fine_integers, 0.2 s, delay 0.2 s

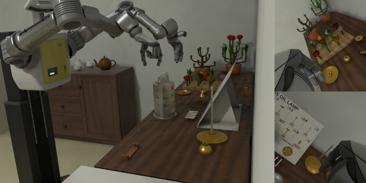R 639 60 331, 0 0 -100, 100 -1 0, 31, tips 13 18 134, 16 84 135, 7 47 80, -11 43 71. L 663 486 279, 0 0 -100, -1 -100 0, 39, tips 14 -23 134, 25 -79 135, 7 -79 135, -11 -80 131. Base. Camera 1075 -1164 531, -38 89 -25, 92 37 -7
63935,6021,33112,22324,22079,-34,3112,1321,1798,13427,1631,8360,13530,695,4700,8048,-1070,4320,7120,66323,48559,27924,31407,-230,-4,3945,1402,-2297,13424,2500,-7858,13549,663,-7865,13535,-1091,-7974,13135,0,0,0

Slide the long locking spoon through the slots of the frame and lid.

done
